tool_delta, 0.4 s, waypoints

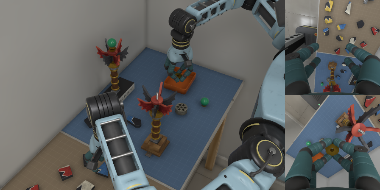R 128 760 910, 1 100 0, -97 1 -25, 0, tips 19 -8 130, 19 8 129, -19 7 130, -19 -8 130. L -86 736 505, 0 100 0, -93 0 36, 56, tips 18 36 131, 19 -36 131, -19 -36 131, -19 36 131. Base. Camera 1107, 0 68 73, 100 0 0

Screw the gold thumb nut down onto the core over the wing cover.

R506585493499500484499t500505498i500491496m500491496r500509496 L501501500500500500501t500501500i500499500m500501500r500499500 B500500500
